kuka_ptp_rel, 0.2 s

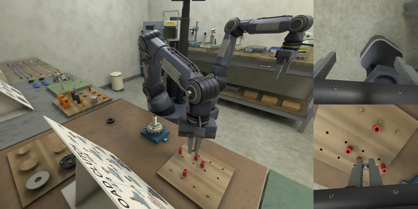R joints -18 39 -5 72 -17 74 35, 549 -128 75, 1 0 -100, -27 -96 0, 10. L joints 2 -14 -15 93 -23 94 8, 272 420 221, 0 0 -100, 48 -88 0, 110. Torso joints 421. Base. Camera 893 -304 464, -86 13 -49, 15 99 -1

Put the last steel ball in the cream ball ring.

R: PTP_REL {A1 0.42, A2 -8.03, A3 -1.38, A4 10.34, A5 -0.49, A6 -3.20, A7 1.92}
R: GRIP(7.4)
